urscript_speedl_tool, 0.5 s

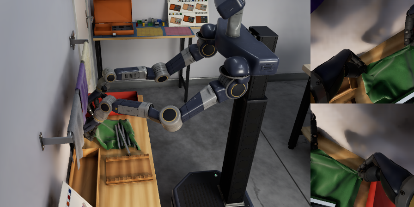R -322 980 1406, 11 98 -16, -99 9 -11, 0, tips 15 41 125, 25 50 126, 4 50 125, -13 47 121, -27 49 110. L -301 979 1226, 7 98 18, 99 -8 8, 0, tips 15 -44 124, 23 -50 126, 4 -47 126, -12 -47 122, -28 -48 110. Base. Camera 1057, 1 54 84, 100 -1 0

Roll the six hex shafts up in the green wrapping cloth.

speedl(in_tool([-0.011, 0.017, 0.029, 0.02, 0.00, 0.00]), a=5) # right
rq_move(255) # right
set_thumb([0.000, 0.000, 0.000]) # right
set_index([0.000, 0.000, 0.000]) # right
set_middle([0.000, 0.000, 0.000]) # right
set_ring([0.000, 0.000, 0.000]) # right
set_little([0.000, 0.000, 0.000]) # right
speedl(in_tool([-0.002, -0.030, 0.030, -0.03, 0.00, -0.04]), a=5) # left
rq_move(255) # left
set_thumb([0.000, 0.000, 0.000]) # left
set_index([0.000, 0.000, 0.000]) # left
set_middle([0.000, 0.000, 0.000]) # left
set_ring([0.000, 0.000, 0.000]) # left
set_little([0.000, 0.000, 0.000]) # left
set_base([0.000, 0.000, 0.000])
